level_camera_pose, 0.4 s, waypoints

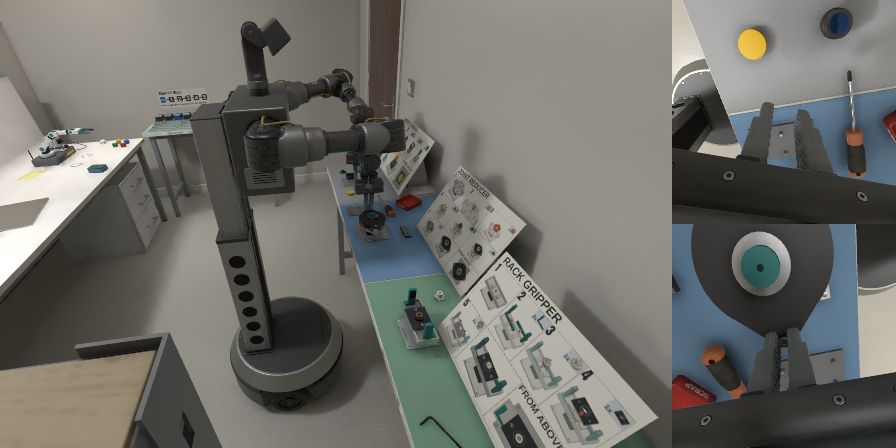R 109 731 1237, 0 100 0, -99 0 -13, 9. L 82 702 1460, 0 100 0, 97 0 -26, 22. Base. Camera 818, -2 55 84, 100 4 0
R527683559500600500401500487009 L520676615500600500597500474022 B500500500

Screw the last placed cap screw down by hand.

R527683559500600500431500572008 L521676615500600500597500474022
